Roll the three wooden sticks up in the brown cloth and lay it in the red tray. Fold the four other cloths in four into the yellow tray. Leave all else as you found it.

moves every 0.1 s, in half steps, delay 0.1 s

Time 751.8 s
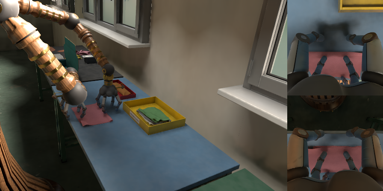C524 R396696603500600500528500596099t500441679i560500679m500559679r440500679e427615505 L450696633501600500596499471100t500560679i560500679m500440679r441500679e382555670

R500506498
L498500498
hold
hold
R500500498 L498500498
R500504498 L500504498
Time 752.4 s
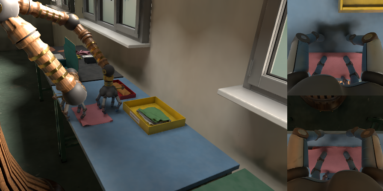C524 R396697604500600500528500596099t500441679i560500679m500559679r440500679e427615505 L451697633501600500596499471100t500560679i560500679m500440679r441500679e382556670

R498506498 L500508498
R498506498 L498506498
R498504498 L498504498
R498504498
Rm500501500
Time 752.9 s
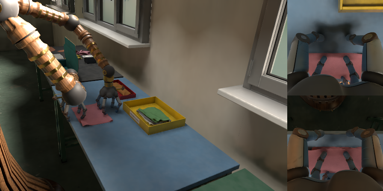C524 R396698604501600500528499596099t500441679i560500679m500559679r440500679e427615505 L451698633500600500596500471100t500560679i560500679m500440679r441500679e382557669

Lr499500500
hold
Rm500501501
hold
Lr499499500
Rm500502501
R500504498t500505500i495500500m500496500r505500500 L497504497t500495500i495500500m500505500r504500500
R502504498m500495500
R502504498t500505500i495500500 L495504497t500495500i495500500r505500500
R502504498t500505500i495500500m500496500r504501500 L495504497t500494500i495500500m499505500r505500500
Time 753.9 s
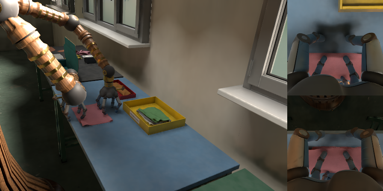C524 R397698604501600501528499596093t500444679i557500679m500557679r443499679e427615505 L451698633500600500596500471094t500556679i556500679m501442679r443500679e382558669

R502504498t500505500i495500500m500496500r504501500 L495504497t500495500i495500500
R504504499t500505500i495500500m500496500r504501500 L493504496t500494500i495500500m499504500r504500500
R504504499t500505500i495500500m499496500r504501500 L493504496t500495500i495500500m499504501r504499501
R504502499t500505500i495500500m499496501r504501501 L495504497t500495500i495500500m499504501r504499501
R504504499t500505500i495500500m499496501r504501501 L495504497t500495500i495500500m499504501r504499501
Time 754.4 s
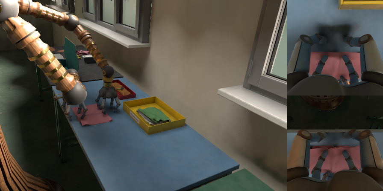C524 R398698605501600501528499596080t500452679i550500679m501552678r448499678e427615505 L449698632500600500596500471080t500548679i549500679m501448678r449501678e382557669

R502504500t500505500i495500500m499496500r504500500 L493504494t500495500i495500500m499504500r505499500
R502504498t500505500i495500500m499496500r504501500 Lt500495500i495500500m499504500r505499500
R502504498t500505500i495500500m499496500r504501500 L495504497t500495500i495500500m499504500r505499500
R504504499t500505500i495500500m499496501r504501501 L493504496t500495500i495500500m499504501r505499500
Rt500505500i495500500m499497501r504501501 Lt500495500i495500500m499503501r504499500
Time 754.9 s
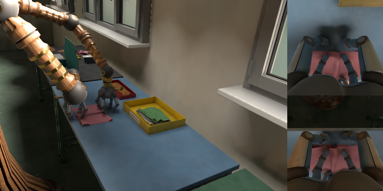C524 R399698605501600501528499596066t500460679i543500679m501545678r455499678e427615506 L448698632500600500596500471066t500540679i542500679m501454678r456501679e381557670

R502504500t500505500i495500500m499497501r504501501 L495504497t500495500i495500500m499503501r504499501
R504504501t500505500i495500500m499496500r504501500 L495504495t500495500i495500500m499504501r504499501
R504504499t500505500i495500500m499496500r505501500 L495504495t500495500i495500500r504499501
R504504499t500505500i495500500m499496500r504501500 L493504496t500495500i495500500m499504501r505499500
R504504499t500505500i495500500m499497501r504500501 L493504496t500495500i495500500m499504500r505499500
